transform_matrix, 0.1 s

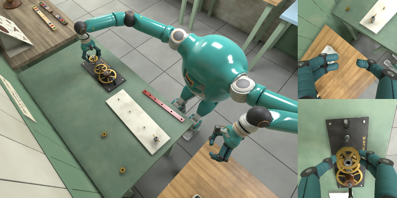R 532 -562 100, 0 0 -100, -100 -9 0, 51, tips 0 -34 145, 12 34 147, -12 35 146. L 433 339 232, 53 -8 -84, -67 -66 -35, 38, tips 0 28 130, 12 -27 130, -12 -27 130. Base. Camera 744 322 956, -31 -40 -86, -79 62 0
right matrix: 0.087 -0.996 -0.003 0.532 -0.996 -0.087 0.005 -0.562 -0.005 0.003 -1.000 0.100; gripper: 0.051; thumb: 0.000 -0.034 0.145; index: 0.012 0.034 0.147; middle: -0.012 0.035 0.146
left matrix: 0.525 -0.667 0.529 0.433 -0.750 -0.656 -0.083 0.339 0.402 -0.353 -0.845 0.232; gripper: 0.038; thumb: 0.000 0.028 0.130; index: 0.012 -0.027 0.130; middle: -0.012 -0.027 0.130
base: 0.000 0.000 0.000

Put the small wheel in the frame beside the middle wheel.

right matrix: 0.087 -0.996 -0.002 0.532 -0.996 -0.087 0.005 -0.562 -0.005 0.002 -1.000 0.083; gripper: 0.037; thumb: 0.000 -0.021 0.142; index: 0.012 0.023 0.145; middle: -0.012 0.024 0.145
left thumb: 0.000 0.028 0.129; index: 0.012 -0.026 0.130; middle: -0.012 -0.026 0.130
